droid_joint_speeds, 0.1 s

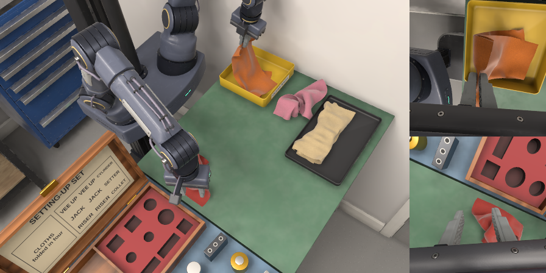R joints -21 33 -38 81 0 68 49, 518 -290 172, 0 0 -100, -87 -50 0, 42. L joints -25 3 -23 117 -19 74 101, 306 253 184, -20 0 -98, 98 0 -20, 4. Torso joints 525. Camera 889 -548 1091, -41 38 -83, 78 62 -10

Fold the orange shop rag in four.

[0.00, 0.00, 0.00, 0.00, 0.00, 0.00, 0.00, 0.62, -0.11, -0.14, 0.14, -0.31, -0.02, 0.27, 0.04, 1.00, 0.000]
